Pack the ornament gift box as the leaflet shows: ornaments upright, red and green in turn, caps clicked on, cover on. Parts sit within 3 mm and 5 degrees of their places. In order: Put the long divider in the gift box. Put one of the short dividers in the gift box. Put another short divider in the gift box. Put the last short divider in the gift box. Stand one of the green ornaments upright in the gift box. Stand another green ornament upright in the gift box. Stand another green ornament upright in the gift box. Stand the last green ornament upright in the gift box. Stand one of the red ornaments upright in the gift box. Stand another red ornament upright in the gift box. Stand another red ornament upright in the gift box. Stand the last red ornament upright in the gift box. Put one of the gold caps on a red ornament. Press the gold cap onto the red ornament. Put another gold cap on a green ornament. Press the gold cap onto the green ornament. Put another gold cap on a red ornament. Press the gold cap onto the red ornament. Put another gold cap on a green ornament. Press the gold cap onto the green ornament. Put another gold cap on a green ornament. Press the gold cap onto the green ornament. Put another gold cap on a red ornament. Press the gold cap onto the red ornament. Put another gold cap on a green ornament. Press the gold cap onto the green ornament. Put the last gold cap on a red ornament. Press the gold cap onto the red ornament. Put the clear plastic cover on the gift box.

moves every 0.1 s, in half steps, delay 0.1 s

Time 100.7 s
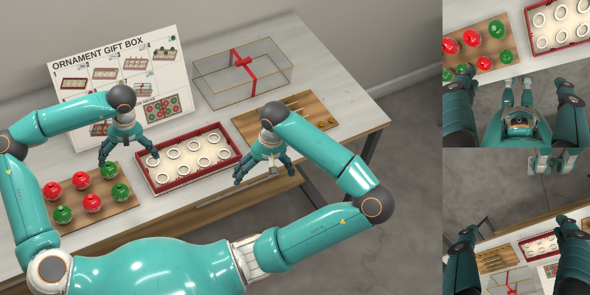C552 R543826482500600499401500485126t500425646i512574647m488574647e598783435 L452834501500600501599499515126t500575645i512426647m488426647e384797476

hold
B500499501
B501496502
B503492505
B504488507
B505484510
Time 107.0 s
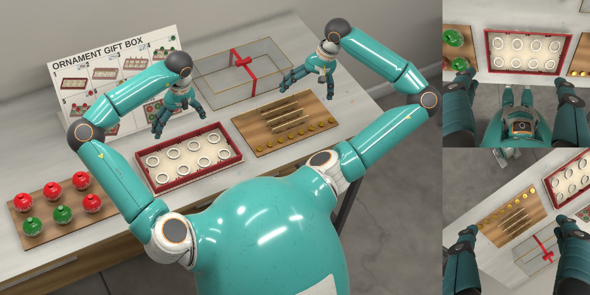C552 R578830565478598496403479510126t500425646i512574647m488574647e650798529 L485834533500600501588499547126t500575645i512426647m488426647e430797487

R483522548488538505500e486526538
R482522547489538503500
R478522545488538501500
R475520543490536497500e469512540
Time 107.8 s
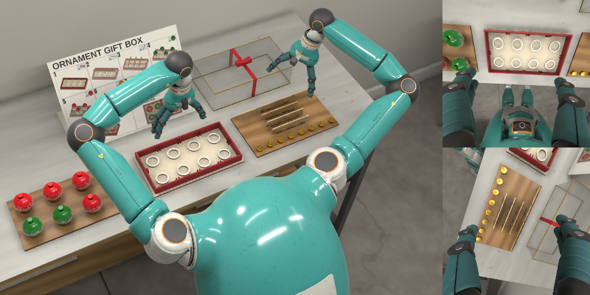C552 R569838583478597495421485560126t500425646i512574647m488574647e641804543 L485834533500600501588499547126t500575645i512426647m488426647e430797487

R479508532499532488500e467486523
R481504531503530490500e470482518
R485500528505526491500e473480513
R489496526506524489500e475478509
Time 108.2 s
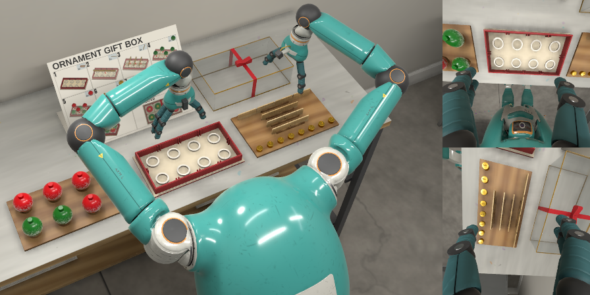C552 R564839591486599500437491577126t500425646i512574647m488574647e632799549 L485834533500600501588499547126t500575645i512426647m488426647e430797487

R492494523506522489500e477480508
R494494520505520491500e481482506
R498496517506516494500e485484503
R498496512505512496500e487488502
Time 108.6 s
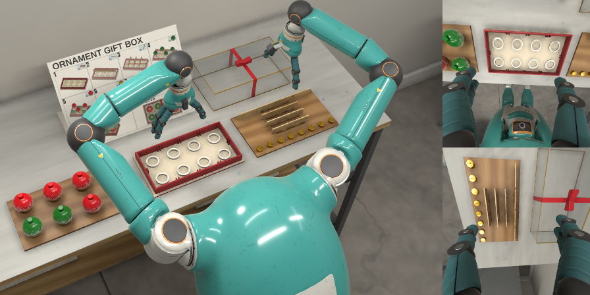C552 R563838595493600505448492585126t500425646i512574647m488574647e628796551 L485834533500600501588499547126t500575645i512426647m488426647e430796487

R500494509504508497500e493490501
R500496504502506496500
R499500502501502498500
R500502500
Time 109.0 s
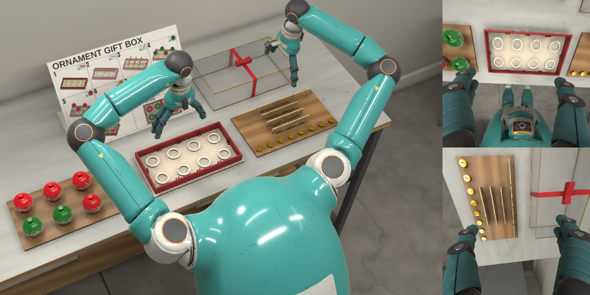C552 R563837597495600507453492588126t500425646i512574647m488574647e626794551 L485834533500600501588499547126t500575645i512426647m488426647e430796487

hold
hold
R500502500 L496502498
R500504500 L495502497e496492491
R500506500 L492504494e494486486
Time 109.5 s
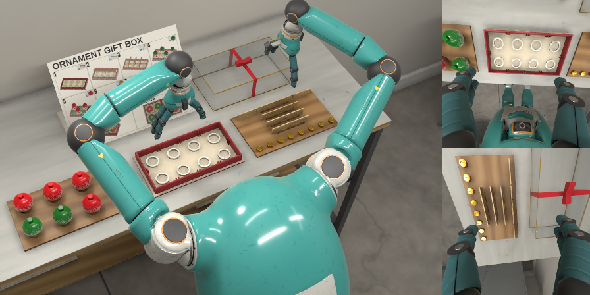C552 R563838597495600507453491588126t500425646i512574647m488574647e627794551 L485835533500600501588499547126t500575645i512426647m488426647e429796486

R500506500t500504500i500496500m500496500 L490506490t500496500i500504500m500504500e492488485
R500506500t500512500i500488500m500488500 L486508488t500488500i500512500m500512500e488496484
R500508500 L481512485t500488500i500512500m500512500
R500512500t500510499i500489499m500489499 L475514482t500490500i500511500m500511500
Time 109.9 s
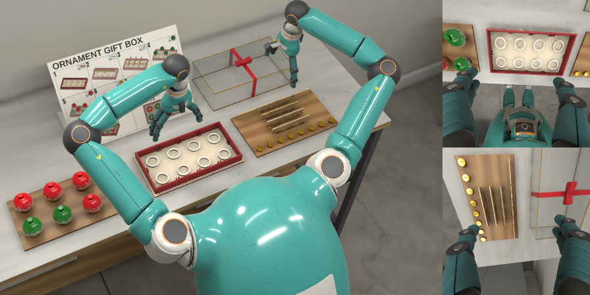C552 R563839597495600507453491588116t500432646i512566647m488566647e627795551 L482836531500600501588499547117t500568646i512434647m488434647e426795482

R500514500t500507499i500490499m500490499 L474516481499500502500t500493500i500511500m500511500
R500516500t500506500i500489500m500489500 L472516480t500494500i500511500m500511500
R500518500t500506500i500488500m500488500 L471516478t500494500i500511500m500511500
R500520500t500506500i500487500m500487500 L471516478t500494500i500511500m500511500
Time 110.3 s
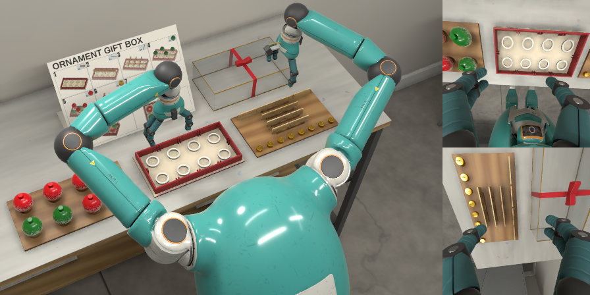C552 R563842597495600507453491588094t500442645i512553646m488553646e627796551 L476839526499600501588500547094t500558646i512447647m488447647e421797477

R500522500t500507500i500488500m500488500 L473518479t500493500i500511500m500511500
R500522500t500508500i500488500m500488500 L473516479t500492500i500511500m500511500
R500524500t500509500i500488500m500488500 L471516478t500491500i500512500m500512500
R500524500502500501500t500509500i500488500m500488500 L471518478499500502500t500491500i500512500m500512500
